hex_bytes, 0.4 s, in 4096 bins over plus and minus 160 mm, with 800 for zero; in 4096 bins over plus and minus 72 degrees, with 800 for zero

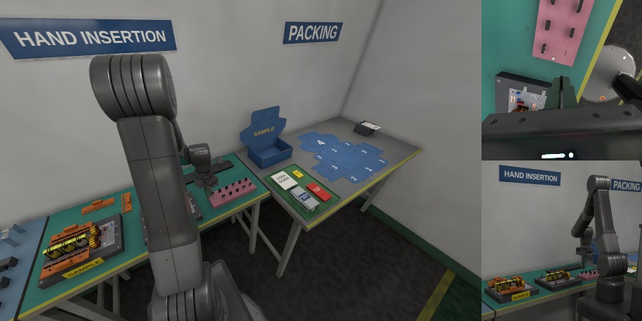R -149 598 515, 0 100 0, 78 0 -62, 4. Base. Camera 701, 0 62 78, 100 0 0

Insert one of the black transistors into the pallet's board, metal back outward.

56D6F07387FA7FC458FFF800800800
